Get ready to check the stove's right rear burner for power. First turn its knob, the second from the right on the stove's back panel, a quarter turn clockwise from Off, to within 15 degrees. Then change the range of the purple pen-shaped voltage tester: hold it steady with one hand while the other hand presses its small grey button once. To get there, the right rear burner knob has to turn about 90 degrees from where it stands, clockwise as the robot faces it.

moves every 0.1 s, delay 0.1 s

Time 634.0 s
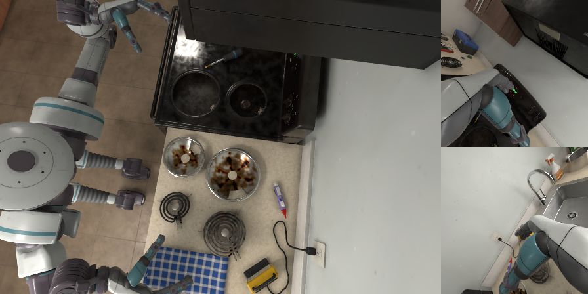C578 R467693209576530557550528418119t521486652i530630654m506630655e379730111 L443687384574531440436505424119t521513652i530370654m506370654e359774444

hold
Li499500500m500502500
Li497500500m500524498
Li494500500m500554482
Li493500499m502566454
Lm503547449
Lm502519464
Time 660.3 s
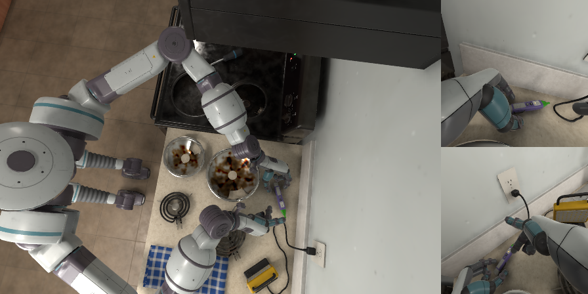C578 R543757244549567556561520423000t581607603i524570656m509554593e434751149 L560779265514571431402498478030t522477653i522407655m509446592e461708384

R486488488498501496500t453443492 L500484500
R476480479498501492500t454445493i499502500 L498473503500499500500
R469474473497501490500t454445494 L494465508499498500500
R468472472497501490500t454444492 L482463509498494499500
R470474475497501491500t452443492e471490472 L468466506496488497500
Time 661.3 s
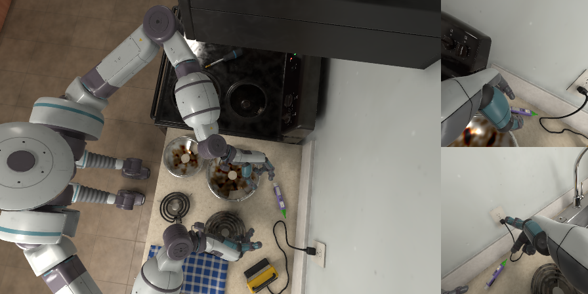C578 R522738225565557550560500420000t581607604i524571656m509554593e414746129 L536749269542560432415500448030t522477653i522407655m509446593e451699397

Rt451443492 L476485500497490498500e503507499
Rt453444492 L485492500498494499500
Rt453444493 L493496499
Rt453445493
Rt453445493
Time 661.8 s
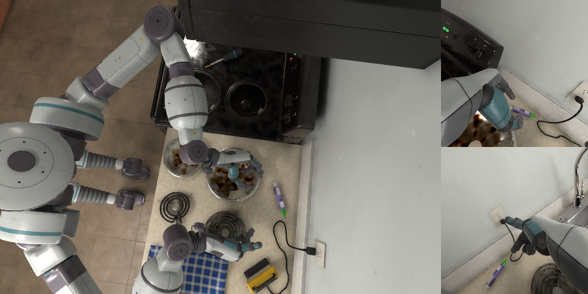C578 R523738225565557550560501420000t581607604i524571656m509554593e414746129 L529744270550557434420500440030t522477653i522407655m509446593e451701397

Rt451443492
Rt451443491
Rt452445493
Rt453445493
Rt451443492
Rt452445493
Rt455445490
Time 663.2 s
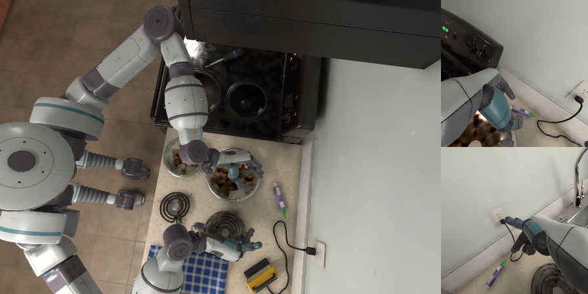C578 R523738225565557550560501420000t581607604i524571656m509554593e414746129 L529744270549557434420500440030t522477653i522407655m509446593e451701397

Rt454445493i499501499
Rt454445493i500501499
Rt452443492
Rt453444492
Rt453445493
Rt453445492
Rt453445493
Rt453445493
Rt451443491
Rt453445493
Rt453445493
Rt452445493
Rt453445493
Rt453444489
Rt459448486
Rt461448485i499500499
Rt462449486
Rt460447485
Rt460448489i498499499
Rt457447493
Rt456446493i498500499
Rt454444492i498501499
Rt454444492
Rt455445493
Rt455445493i499501499
Rt455445493
Rt454445493
Rt452443492
Rt454445493
Rt454445493
Rt454445492
Rt454445493
Rt452443492i500501500
Rt452443492
Rt453445493
Rt453445492
Rt453445493
Rt451443491
Rt451443492
Rt452445493
Rt455446491
Rt459448486i499500499
Rt459448488i499500499
Rt454444490i499500499
Rt455446493
Rt453444492
Rt454445493
Rt453443492
Rt452443491
Rt454445493
Rt454445492i499501499
Rt454445493i500501500
Rt453444492
Rt453445493
Rt453445493
Rt453445493
Rt453445493
Rt451443492
Rt451443491
Rt455446491
Rt460448486i499500499
Rt460447484
Rt458446486
Rt456446492i498500499
Rt455445493
Rt455445493i499501499
Rt455445493
Rt453443492
Rt453443492
Rt454445493
Rt454445492
Rt454445493
Rt452443492
Rt452443492i500501499
Rt453445493
Rt453445493
Rt453445493
Rt451443492
Rt453444492
Rt455446490
Rt458446485i499500499
Rt461449486i499500499
Rt460447484
Rt460448487i498500499
Rt457447492i498500499
Rt454444492
Rt454444492
Rt455445493
Rt455446493i499501499
Rt454444492
Rt453444492
Rt453443492
Rt454445493
Rt452443492
Rt454445493
Rt452443492
Rt452443492i500501500
Rt453444492
Rt453445493
Rt453445493
Rt453445493
Rt451443492
Rt451443491
Rt455446491
Rt460448486i499500499
Rt460447484
Rt458446486i499499499
Rt457446492i498500499
Rt455446493
Rt455445493i499501499
Rt455445493
Rt453443492
Rt453443492
Rt454445493
Rt454445492
Rt454445493
Rt452443492
Rt452443492i500501500
Rt453445493
Rt453445493
Rt453445493
Rt452443492
Rt453444492
Rt453445493
Rt453444492
Rt453445493
Rt453445493
Rt451443491
Rt452445493
Rt453445493
Rt452445493
Rt453445493
Rt455446491
Rt458446485i500500499
Rt461448485i499500499
Rt460447484i499499499
Rt460448488
Rt457446491i498500499
done
